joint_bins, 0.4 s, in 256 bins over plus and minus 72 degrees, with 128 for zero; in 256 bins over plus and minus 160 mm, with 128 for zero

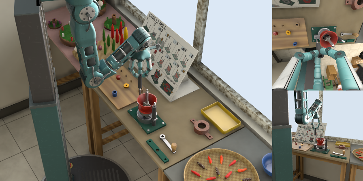R joints -14 -4 132 32 -111 130, 318 98 237, -3 -12 -99, -16 -98 13, 9, tips 0 -5 151, 14 8 151, -15 9 151. Torso joints 789. Base. Camera 38 -1448 1590, 12 72 -68, 99 -17 0

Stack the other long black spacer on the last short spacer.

128 127 126 128 130 127 0 128 128 128 127 127 128 128 128 128 128 128 128 128
